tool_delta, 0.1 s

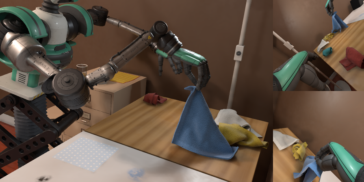R 223 279 903, 24 97 -7, 93 -25 -26, 0, tips 15 49 121, 21 55 125, 4 55 124, -13 51 122, -28 52 110. L 187 376 1393, 22 94 -26, -61 34 72, 96, tips 15 13 123, 21 -105 124, 4 -106 125, -13 -107 121, -27 -101 104. Base. Camera 670, 2 33 94, 100 -7 0

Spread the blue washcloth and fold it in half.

R509501481498501496500t502510496i499490496m501497499r500500500l500501500 L500500500t500500500i500499500m500501500r500500500l499497498 B500500500
